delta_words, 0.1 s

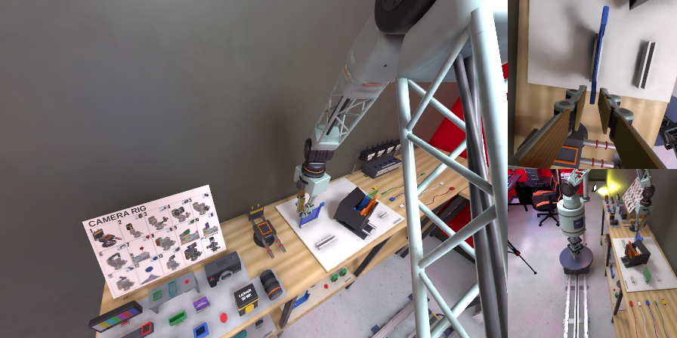R 235 663 554, 0 100 0, 47 0 -88, 24. Base. Camera 815, 0 60 80, 100 0 0

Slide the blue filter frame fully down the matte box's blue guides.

R right 0 tipaway 0 close 24 B500500500
